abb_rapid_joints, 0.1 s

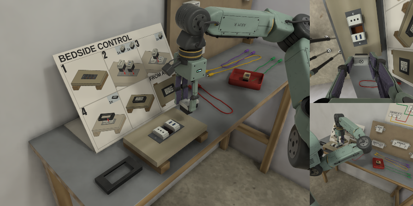R joints 45 114 -64 119 -56 100 -9, 555 135 114, 0 0 -100, 100 2 0, 43. Torso joints 554. Base. Camera 36 556 546, 72 -43 -55, -51 -86 0
MoveAbsJ [45.4,113.9,-63.8,118.5,-56.0,99.6,-9.4], vmax, fine, tool0;
g_MoveTo 42.8;
Set_torso [554.1];
Set_base [0.0,0.0,0.0];

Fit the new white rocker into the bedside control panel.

MoveAbsJ [36.2,114.7,-65.7,116.4,-56.8,98.5,-11.1], vmax, fine, tool0;
g_MoveTo 29.0;
Set_base [0.0,-0.2,0.0];
